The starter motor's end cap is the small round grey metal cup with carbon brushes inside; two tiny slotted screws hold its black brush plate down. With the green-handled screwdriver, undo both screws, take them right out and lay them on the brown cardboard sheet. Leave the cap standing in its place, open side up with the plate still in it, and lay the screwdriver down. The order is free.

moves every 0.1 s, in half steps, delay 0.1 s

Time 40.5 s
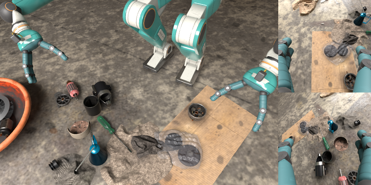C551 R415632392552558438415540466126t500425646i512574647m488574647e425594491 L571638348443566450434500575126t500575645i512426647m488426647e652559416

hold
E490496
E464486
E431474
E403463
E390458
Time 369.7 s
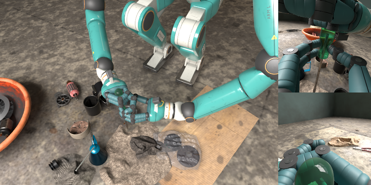C551 R487639348540498408408501460000t500492635i512468554m488468554e449615471 L483656365400497508508488599011t500513644i512487645m488482646e590601361

Rm500547465 L499492498
Rt500506498m500548465 L499494498
Ri500549467
Rt500506499m500547465
hold
Rt500501499i500523471m500525467
Rt500495504i500508481m500514479
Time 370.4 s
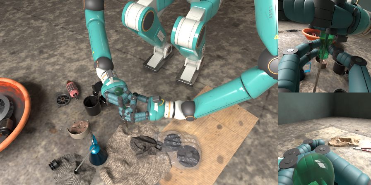C551 R487639348540499408408501460000t500490636i512468554m488468554e448615471 L483655365400497508508488599011t500513644i512487645m488482646e590601361

Rt500473513i500494522m500493517
Rt500447513i500515570m500510566
Rt500447506i500570594m500563593
Rt500459496i500612585m500604586
Rt500470490
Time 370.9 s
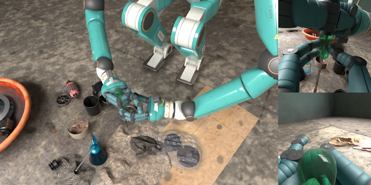C551 R487639348540499408408501460000t500444653i512457576m488457575e449615471 L482654365400497508508488599011t500513644i512487645m488482646e590600361

Rt500476489i500618570m500611571
Rt500476489i500618570m500611572
Rt500476490i500618571
Rt500476490i500628566m500612573
Ri500643556m500612574
Rt500479490i500626567
Rt500479489i500620570
Ri500618571m500611574
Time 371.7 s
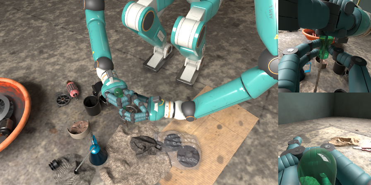C551 R487639348539499408408501461000t500441652i512454577m488454577e449615471 L483654365400497508508487599011t500513644i512487645m488482646e590600361

Ri500631565
Rt500475489i500647556m500616574
Rt500474488i500655548m500633566
Rt500477489m500648556
Rt500475488i500656549m500653552
Rt500475489m500653553
Rt500475489
hold
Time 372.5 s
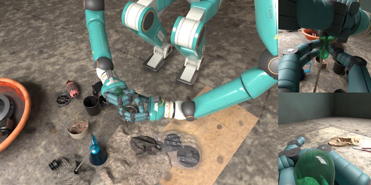C551 R487639348540498408408501460000t500450649i512449574m488450574e449615471 L483654365400497508508488599011t500513644i512487645m488482646e590600361

hold
Rt500475490
Rt500474490
Rt500474490i500658551m500654555
Rt500473490
hold
Ri500658552
Rt500473490
hold
hold
hold
hold
Rt500473491
hold
hold
Rt500474491
hold
hold
hold
Rt500473491
hold
Rm500655557
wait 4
Rt500474491i500612580m500617579
Rt500484495i500605582m500614580
Rt500509501i500589585m500588585
Rt500539499i500564583m500575585
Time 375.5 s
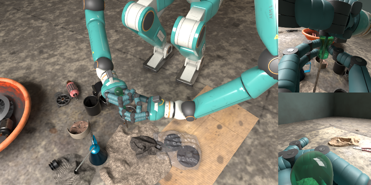C551 R487639348540498408408501460000t500468648i512448580m488448580e448615471 L483654365400497508508488599011t500513644i512487645m488482646e590600361

Rt500565486i500557580m500559581
Rt500565474i500558568m500551565
Rt500553474
Rt500533478i500542522m500536519
Rt500524480i500530512m500528510
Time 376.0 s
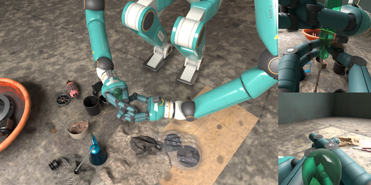C551 R487639348539498408408501461000t500521640i512481646m488482646e449615471 L482654365400497508508487599011t500513644i512487646m488483646e590600361

Rt500516485i500521508m500523508
Rt500516483i500500499m500501500
Rt500503491i500467455m500466459
Rt500496492i500481403m500474402
Rt500491490i500521391m500514384
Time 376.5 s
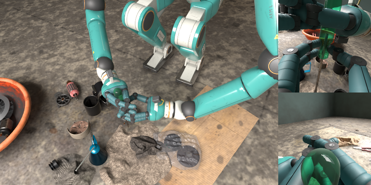C551 R487639348539499408408501461000t500519635i512459617m488459620e449615471 L482654365400497508508487599011t500513644i512487646m488482646e590600361

Rt500490494i500530408m500536403
Rt500491497i500533436
Rt500492499i500531458m500537456
Ri500529459m500538461
Ri500527461m500541461
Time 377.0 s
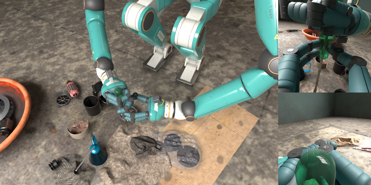C551 R487639348540498408408501460000t500512625i512467564m488468561e449615471 L483654365400497508508488599011t500513644i512487646m488482646e590600361

Rt500493503m500542461
Rt500494501m500544465
Rt500493502m500545466
Rt500493503i500526464
Rt500492504
Rt500493503m500546467
Rt500492504i500527465
Rt500492504
Rt500492504
Rt500492504
Rt500495503 L499502498
Rt500492504m500547467 L499506498
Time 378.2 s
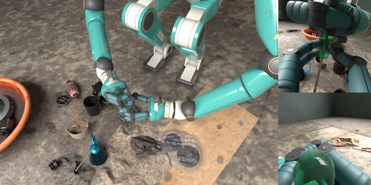C551 R487639348540498408408501460000t500506627i512467562m488468557e448615471 L483655365400497508508488599011t500513644i512487645m488482646e590601361

Rt500495502 L501510497
Rt500492503i500528466 L500510500
Rt500496502
Rt500492504 L499502498
Rt500496502
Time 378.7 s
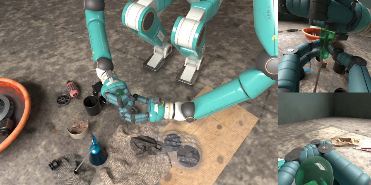C551 R487639348540498408408501460000t500505628i512467562m488468557e449615471 L483656365400497508508488599011t500513644i512487645m488482646e589601362

Rt500492504
Rt500497499i500529464m500544469
Rt500484501i500529463m500541470
Rt500484502i500528463m500541469
Rt500477510i500528463m500540469
Rt500476510i500528465
Rt500476508i500528465m500540470
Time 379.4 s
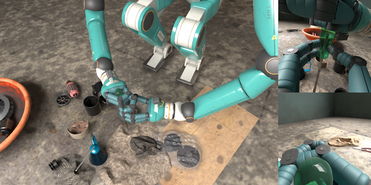C551 R487639348540498408408501460000t500486634i512466557m488468555e449615471 L483656365400497508508488599011t500513644i512488645m488482646e589601362

Rt500478504i500528466
Rt500479502i500528467m500540471
Rt500483501i500528467m500540471
hold
Rt500493501i500527468m500540471
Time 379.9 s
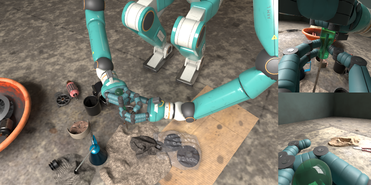C551 R487639348540498408408501460000t500460639i512465554m488467553e449615471 L483656365400497508508488599011t500513644i512488645m488482646e589601362

hold
hold
R501490502
R501478502
R499468503
R499462503
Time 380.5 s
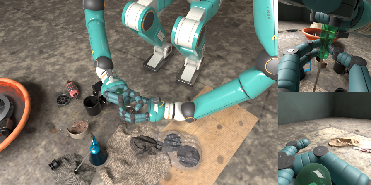C551 R487635348540498408408501460000t500459640i512465554m488467553e447614471 L483656365400496508508488599011t500513644i512488645m488482646e589601362

R501454502
R500448504
R494454516
R486466530
R481482545
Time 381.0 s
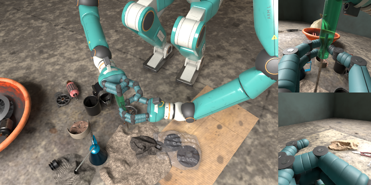C551 R486624351539499408408501460000t500459640i512465554m488467553e439612476 L483656365400497508508488599011t500513644i512487645m488483646e589601362

R477498553
R482522542
R489544524e526506526
R495554508
R500556500
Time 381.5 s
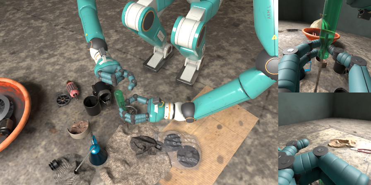C551 R481629360539499408408501461000t500459640i512465554m488467553e442612484 L483656365400497508508487599011t500513644i512487645m488483646e589601362

R502548496
R502538496
R501530494
R502524496
hold
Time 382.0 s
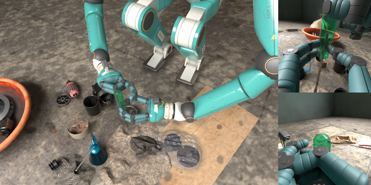C551 R482640360539498408408501461000t500459640i512465554m488467553e447614482 L483656365400497508508487599011t500513644i512487645m488483646e589601362

R500504500
hold
hold
R501500497498500497500
R498498494497500492500
R497498492497500492500
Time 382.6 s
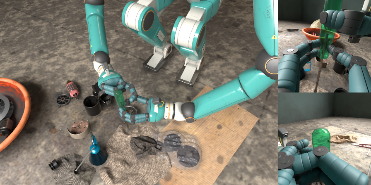C551 R482641359539497408408503461000t500459640i512465554m488467553e448614481 L483656365400497508508487599011t500513644i512487645m488483646e589601362

R497500492497500492500
hold
hold
hold
Rt500509499
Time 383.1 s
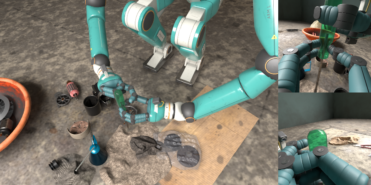C551 R482641358539494408408506461000t500459640i512465554m488467553e449615479 L483656365400497508508487599011t500513644i512487645m488483646e589601362

Rt500525497
Rt500527496
Rt500526494
Rt500525492
Rt500524490
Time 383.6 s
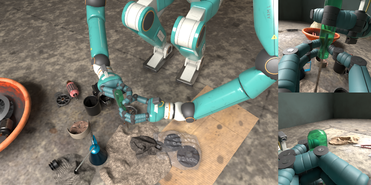C551 R482641358539494408408506461000t500486635i512466554m488468554e449615479 L483656365400497508508487599011t500513644i512487645m488483646e589601362

Rt500524489
Rt500523488
Rt500522487
Rt500522486
Rt500521486
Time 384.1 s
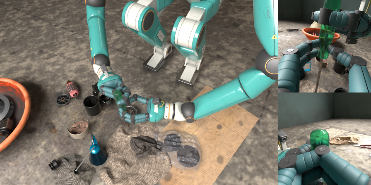C551 R482641358539494408408506460000t500498631i512467555m488468554e449615479 L483656365400497508508487599011t500513644i512487646m488482646e589601362

Rt500521485
Rt500521485
hold
hold
hold
hold
hold
Lt500474485i500522490
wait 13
L501504502
L501508502
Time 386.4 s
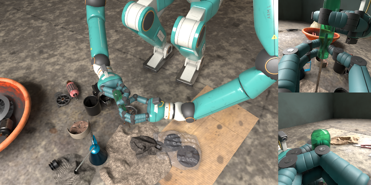C551 R482641358539494408408506460000t500499631i512467555m488468554e449615480 L483656365400497508508487599011t500513644i512487646m488482646e589601362

L501510502
L502512499
L503510501
R501494497
hold
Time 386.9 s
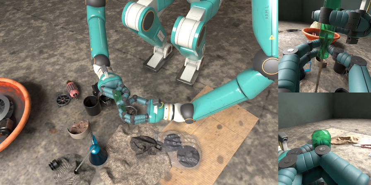C551 R482642358539494408408506461000t500500631i512467555m488468554e449615479 L482657365400496508508487599011t500513644i512487646m488483646e588602362

hold
L504502502t500480490i500517493m500518493
L504496502t500493497i500506498m500506498
L503496501t500501500i500499500m500499500
L501500502t500502500i500498500m500498500
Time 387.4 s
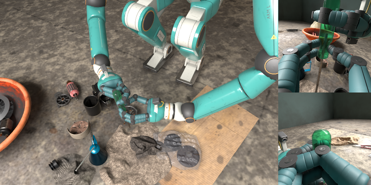C551 R482641358539494408408506461000t500500631i512467555m488468554e449615479 L483656365400497508508487599014t500514644i512485646m488481646e589601362

Lt500503500i500498500m500498500
Lt500504500i500497500m500497500
Lt500511501i500490500m500492500
Li500489499m500491500
Li500493500m500495500
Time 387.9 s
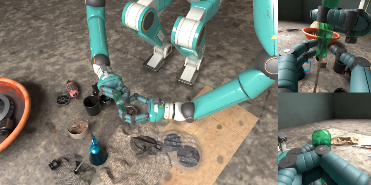C551 R482641358539494408408506461000t500500631i512467555m488468554e449615479 L483656365400497508508487599033t500524645i512476646m488473646e589601362

L502498499t500505500i500496500m500498500
L509500499t500512500i500490500m500492500
L519500497t500519500i500483500m500483500
L537502498t500525500i500476500m500476500
L549506500499500498500t500524500i500474500m500473500
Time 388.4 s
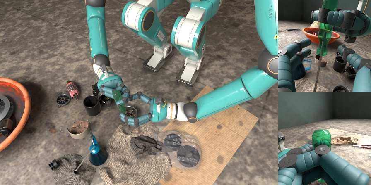C551 R482641358539494408408506460000t500500631i512467555m488468554e449615479 L487656365400497508508487599071t500544645i512457647m488456647e592600362

L546520516496500486500t500519500i500481500m500482500
L531532537491502475500
L506544555489502464500
L484554565488502458500
L472558572487502456500
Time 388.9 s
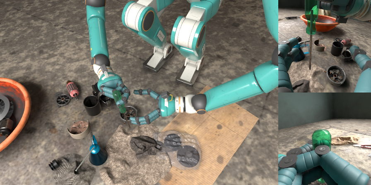C551 R482641358539494408408506460000t500500631i512467555m488468554e449615479 L491669378404527508506494600107t500563646i512439647m488438647e600600365

L473560569485502457500
L475566558488502463500
L478574544492500472500
L483574525495500484500
L488566507498500494500
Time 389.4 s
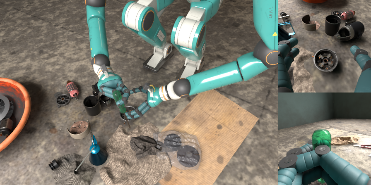C551 R482641358539494408408506461000t500500631i512467555m488468554e449615479 L486686390413550506507500600108t500563646i512439647m488438647e595611383

L492546498
L496528500
L498514501
hold
hold
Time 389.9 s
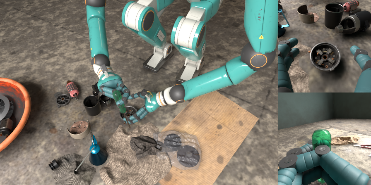C551 R482641358539494408408506461000t500500631i512467555m488468554e449615479 L485693390414550506507500600108t500563646i512439647m488438647e588612381

hold
L498506501
L496516500
L492530503
L490540504
L490540504
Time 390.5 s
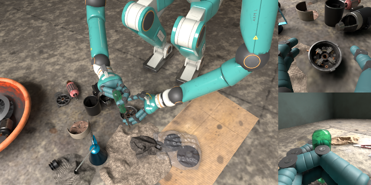C551 R482641358539494408408506461000t500500631i512467555m488468554e449615479 L483699390414550506507500600108t500563646i512439647m488438647e581613381

L491536501
L493526500
L496518500
L500510500
hold
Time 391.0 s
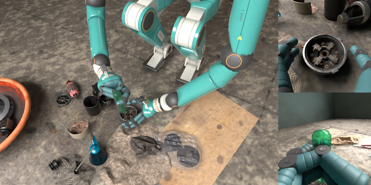C551 R482641358539494408408506461000t500500631i512467555m488468554e449615479 L482706391414550506507500600108t500563646i512439647m488438647e573614383

hold
hold
R506496506502504503500 Lt500491500i500507500m500507500
R511490514503508508500 Lt500487500i500511500m500511500
R519484530504514514500 Li500511500m500511500
R519482545505516518500 Lt500494500i500511500m500511500
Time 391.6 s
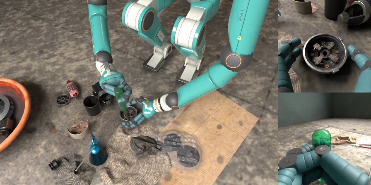C551 R484639362532499405405500468000t500500631i512467555m488468554e452615485 L482706390414550506507500600085t500551646i512449647m488449647e573614383

R507492564503512512500 Lt500496500i500511500m500511500
R494506573 Lt500496500i500511500m500511500
R490524559 L498500501t500494500i500510500m500498500
R492540536498500501500 Lt500498501i500503500m500503500
R498544515 Lt500484499i500512498m500513498
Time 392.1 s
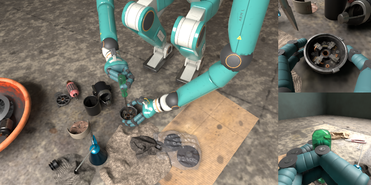C551 R483643376529501404404496471000t500500631i512467555m488468554e458613500 L482706390414550506507500600076t500549646i512457647m488455647e573614383

R500540504 L500500500t500471496i500522496m500524496
R500532500 Lt500468494i500525495m500524496
R500524500 Lt500464492i500529494m500529495
R500512500
Lt500466493
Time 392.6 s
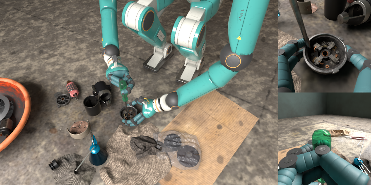C551 R483651377529500404404496471000t500500631i512467555m488468554e461614498 L482706391414550506507500600072t500546645i512458647m488458646e573614383

hold
hold
R492504505498498497500e504502500
R484508512495498492500e501502497
R477510519490496488500e492500495
R471512525488494484500
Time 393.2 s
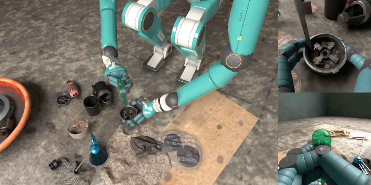C551 R480652379530495405405500470000t500500631i512467555m488468554e460614497 L482706390414550506507500600072t500546645i512458647m488458646e573614383

R470514524487494482500
R473516522488496484500
R486516511492498491500
R497516502
R502510499
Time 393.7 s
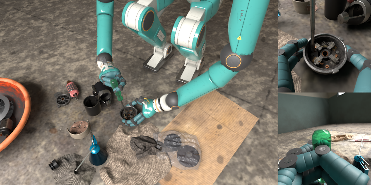C551 R475656384532483407406508466000t500500631i512467555m488468554e459615493 L482706390414550506507501600072t500546645i512458647m488458646e573614383

hold
hold
R503504501501514502500
R507508503501526502500
R505508504501518502500
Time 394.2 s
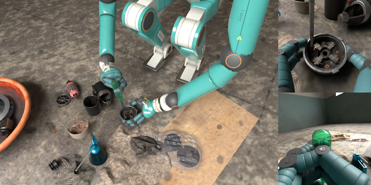C551 R476657384522484404403507477000t500500631i512467555m488468554e465615494 L482706390414550506507501600072t500546645i512458647m488458646e573614383

R501508502
R499506503500498500500
R498506504500494500500
R496506505502502499500
R496506505503512498500
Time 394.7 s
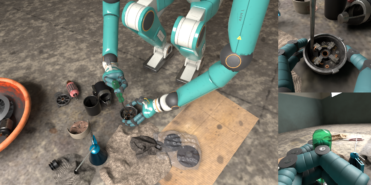C551 R475658384520484403403508479000t500500631i512467555m488468554e466615494 L482706390414551506507501600072t500546645i512458647m488458646e573614383

R498506504503508501500
R498506504501498502500
R498506504501494502500
hold
hold
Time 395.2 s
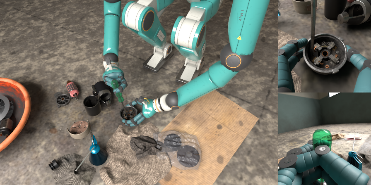C551 R474658385520484403403507478000t500500631i512467555m488468554e466615494 L482706390414551506507501600072t500546645i512458647m488458646e573614383

R499504503501496502500
R499504503499494503500
R499504503501502502500
R498504504504510500500
R498504504503506501500
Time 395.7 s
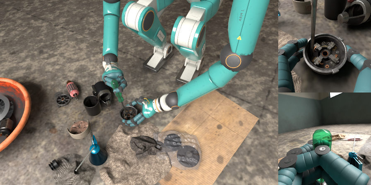C551 R474658385518484403402508481000t500500631i512467555m488468554e467615495 L482706390414551506507500600072t500546645i512458647m488458646e573614383

R498504504501496502500
hold
hold
hold
hold
R503498498
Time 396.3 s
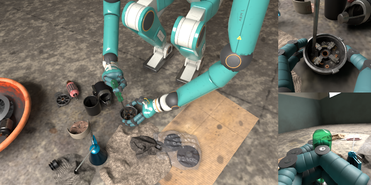C551 R474658385520483403403507478000t500500631i512467555m488468554e466615495 L482706390414551506507501600072t500546645i512458647m488458646e573614383

R508496495
R508496495
R507496496
hold
hold
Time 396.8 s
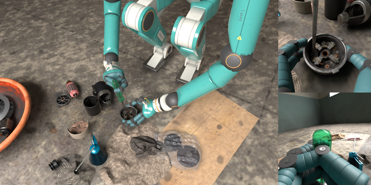C551 R475657384520484403403507478000t500500631i512467555m488468554e466615495 L482706390414550506507500600071t500546645i512458647m488458646e573614383

hold
R502498499499500503500
R503498498499500506500
hold
R502500499
hold
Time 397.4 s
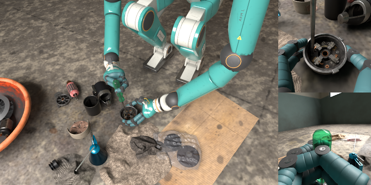C551 R476657384521484403402504478000t500500631i512467555m488468554e467615495 L482706390414550506507501600071t500546645i512458647m488458646e573614383

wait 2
R500502500
hold
R498502501
R498502501
R498502501500496500500
R500502500500494500500
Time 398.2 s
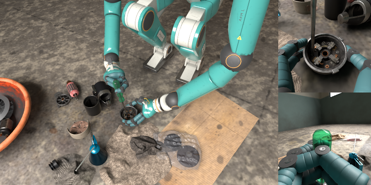C551 R476657384522484404403504477000t500500631i512467555m488468554e466615494 L482706390414550506507501600071t500546645i512458647m488458646e573614383

R498502501500502500500
R497502502502510499500
R498502501502506499500
R498502501500498500500
hold
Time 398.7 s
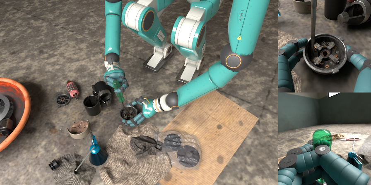C551 R475658384520484403402505479000t500500631i512467555m488468554e467615494 L482706390414551506507500600071t500546645i512458647m488458646e573614383

R501502502501498502500
hold
hold
R511502491507496507500
R522502482513494513500
